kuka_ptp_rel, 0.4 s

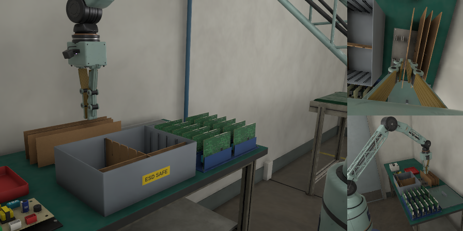R joints -14 43 85 0 53 -76, 870 215 906, -2 0 -100, 100 1 -2, 12. Torso joints 24. Base. Camera -64 757 1160, 68 -70 -24, -71 -70 2

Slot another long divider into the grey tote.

PTP_REL {A1 -0.01, A2 0.40, A3 -0.27, A4 -0.01, A5 -0.12, A6 0.02}
